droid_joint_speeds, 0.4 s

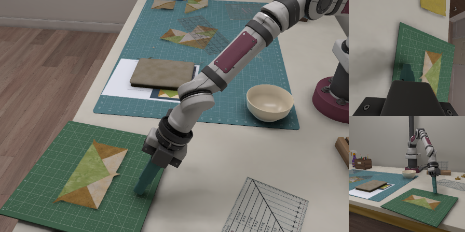R joints 57 67 58 -19 30 -49, 334 -562 30, 19 -46 -87, -17 -89 43, 0. Camera 761 -481 605, -76 -2 -65, -2 100 0

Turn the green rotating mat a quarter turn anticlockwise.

[0.04, -0.07, 0.23, 0.03, -0.20, 0.05, 1.00]
